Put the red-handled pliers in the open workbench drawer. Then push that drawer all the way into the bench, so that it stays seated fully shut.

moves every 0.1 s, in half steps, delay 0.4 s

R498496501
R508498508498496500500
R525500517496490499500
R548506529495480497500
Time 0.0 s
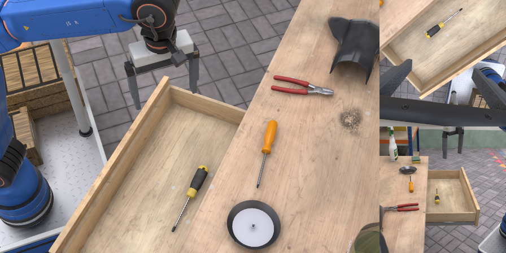C554 R479716430499600500406499465128

R569508538493472496500
R581510545491468494500
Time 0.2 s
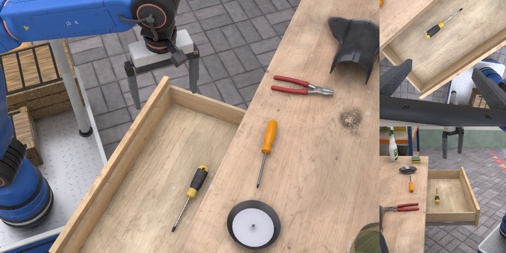C554 R479716430499600499407499464128

R590512552491464494460
R591512554492464492460
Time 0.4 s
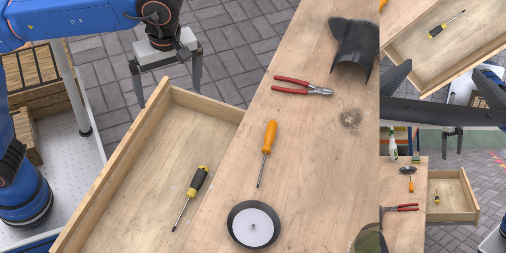C554 R486717434501600497410499456128

R595512555492464492460
R594510553492462492500
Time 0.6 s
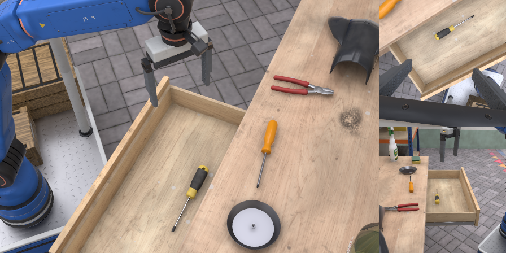C554 R494718438503600494416499446128

R596512553492462490472
R595512555494462490500
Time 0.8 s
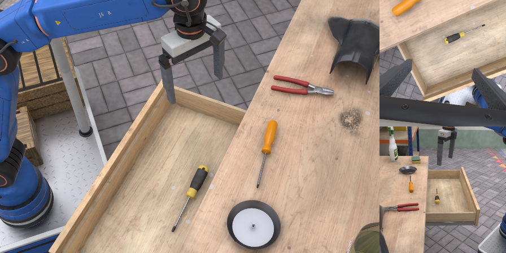C554 R502719442505600492421499438128

R593510555495464488500
R595514557495464488500
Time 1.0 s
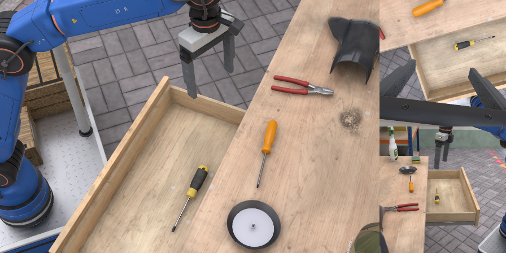C554 R514721449509599490433499426088

R595516557495466488500
R597524558496468491500
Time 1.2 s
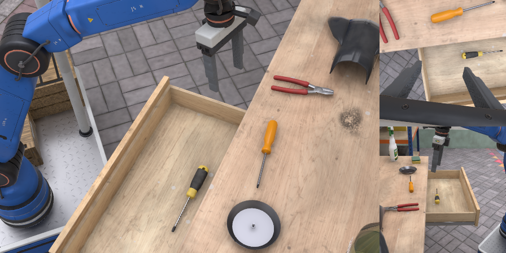C554 R521722453513599489440499420088

R595532555498472491500
R588540553498480491500
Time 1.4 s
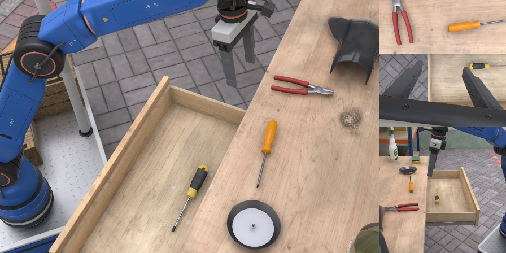C554 R531724459518598490451500413085

R578544549500486494500
R562540539
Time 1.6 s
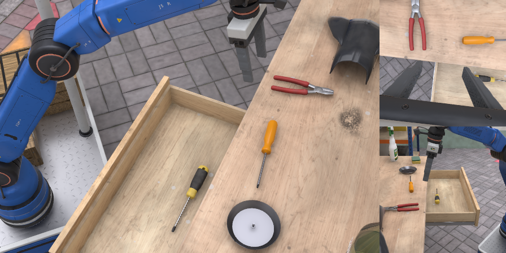C554 R541727465522597490461499408085

R546536528500496498500
R526520519
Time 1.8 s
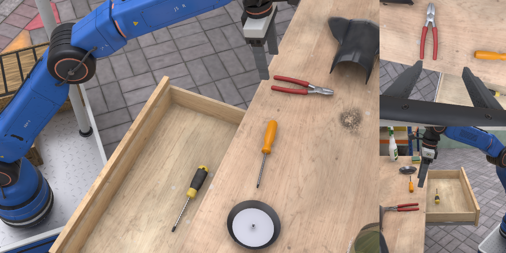C554 R552732471525596492470500405085

hold
hold
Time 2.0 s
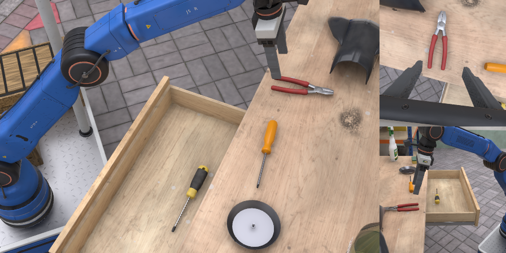C554 R559737475526596492472500404085

hold
hold
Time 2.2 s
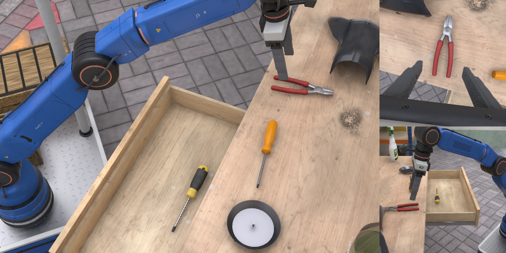C554 R561739476526596492472500404085

hold
hold
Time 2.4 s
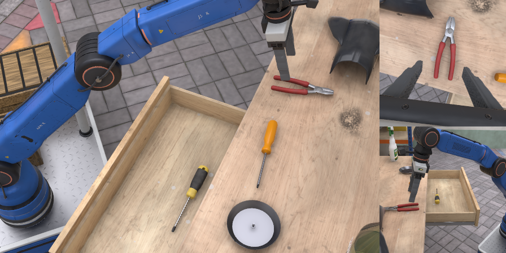C554 R561739476526596493472500404085

R496494501
R496490501
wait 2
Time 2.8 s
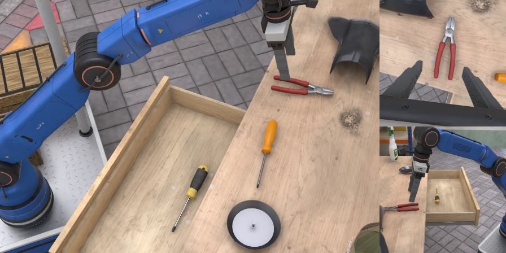C554 R561739476526596493472500404085

hold
R509508496
R521520489
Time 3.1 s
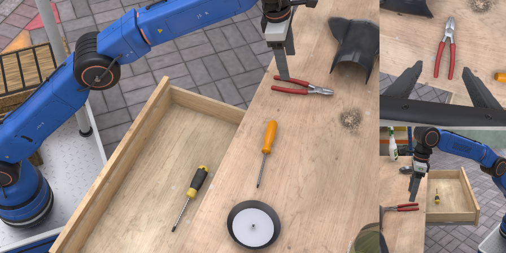C554 R561738476527596493472500404085

R533534484
R535536482
